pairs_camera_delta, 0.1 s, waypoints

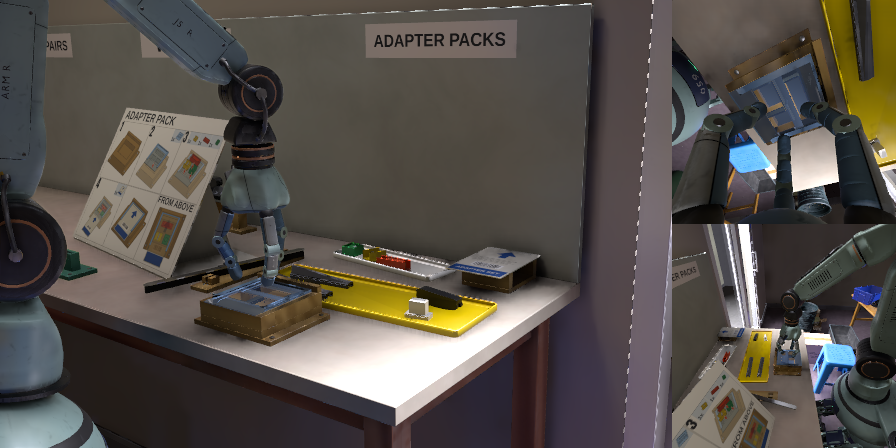R -111 63 1130, 2 97 25, 100 -1 -5, 46, tips 0 -31 150, 27 15 150, -27 15 150. Base. Camera 414, -3 -97 -24

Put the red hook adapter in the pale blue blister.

position x=+0 y=+0 z=+1 grip=+96 thumb thumb_x=+0 thumb_y=-48 thumb_z=-3 index index_x=+44 index_y=+26 index_z=-4 middle middle_x=-44 middle_y=+26 middle_z=-4 | base forward=+1 left=+1 turn_left=+0.0
